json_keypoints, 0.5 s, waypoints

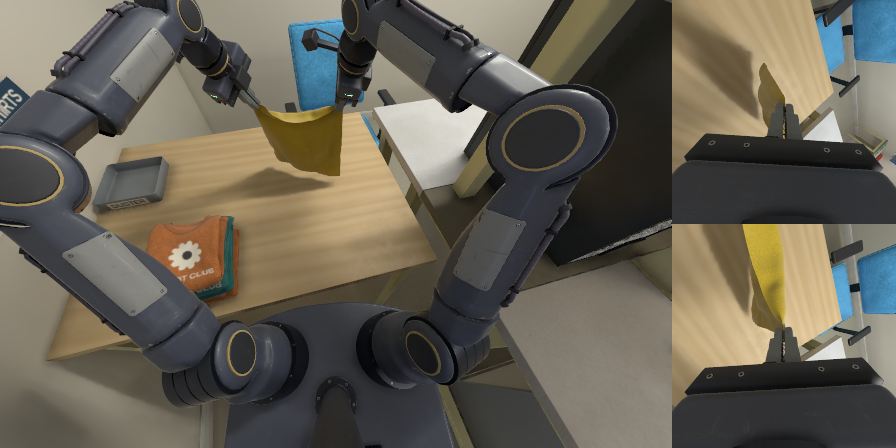R 589 -62 266, 41 16 -90, 91 -14 39, 2. L 619 154 265, 42 -26 -87, 76 -42 49, 2. Base. Head -5 58. Camera 42 -5 585, 53 -5 -85, -9 -100 0
{"right": {"points": [540.1, -80.8, 373.8, 579.4, -60.3, 261.8, 599.5, -63.4, 270.4]}, "left": {"points": [569.1, 185.6, 369.5, 627.4, 149.5, 270.4, 610.6, 158.9, 259.5]}, "base": [0.0, 0.0, 0.000], "head": [-0.086, 1.013]}

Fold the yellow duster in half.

{"right": {"points": [566.2, -84.9, 396.3, 620.9, -65.7, 290.7, 637.7, -64.9, 301.5]}, "left": {"points": [553.1, 193.2, 385.3, 627.0, 153.6, 298.9, 611.0, 154.9, 287.0]}, "base": [0.3, -0.4, 0.000]}
